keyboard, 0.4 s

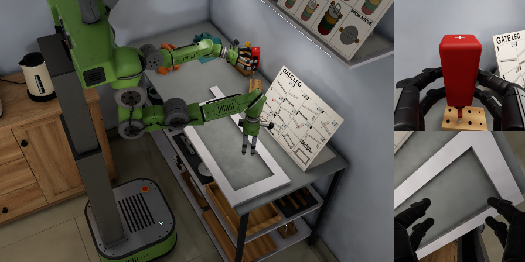R 214 1298 1141, 0 100 0, -16 0 -99, 90, tips 19 -53 147, 18 53 147, -18 53 146, -18 -53 147. L 283 1242 1649, 97 25 -8, -9 1 -100, 34, tips 19 25 144, 18 -26 144, -18 -24 144, -18 26 145. Base. Camera 1463, -1 73 68, 100 1 0

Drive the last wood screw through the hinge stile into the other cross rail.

L> r27 x15
